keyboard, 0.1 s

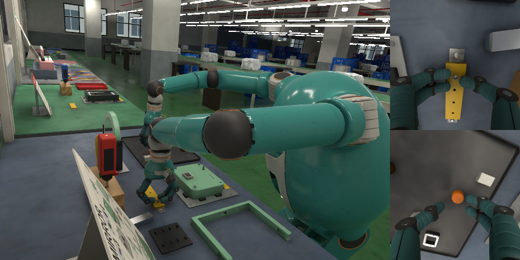R -145 429 1070, -1 100 1, -61 0 -79, 36, tips 0 -27 146, 12 27 147, -12 26 147. L -73 475 703, -1 100 0, -86 -1 -50, 12, tips 0 15 129, 12 -14 130, -12 -14 130. Base. Camera 483, 3 31 95, 100 -9 0

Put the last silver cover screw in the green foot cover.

R> x1 L> x4 thumb 0 -4 1 index 0 4 0 middle 0 3 1
